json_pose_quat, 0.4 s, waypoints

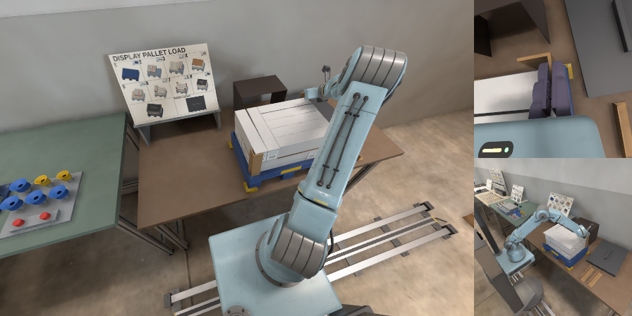R 633 -394 266, 76 2 -65, 0 -100 -3, 3. Base. Camera 11 163 770, 57 -17 -80, -29 -96 0
{"arm": {"position": [0.633, -0.394, 0.266], "rotation": [0.013, -0.907, 0.006, -0.420], "gripper": 0.003}, "base": [0.000, 0.000, 0.000]}

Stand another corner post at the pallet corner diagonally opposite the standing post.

{"arm": {"position": [0.629, -0.389, 0.264], "rotation": [0.001, -0.901, 0.000, -0.434], "gripper": 0.000}}
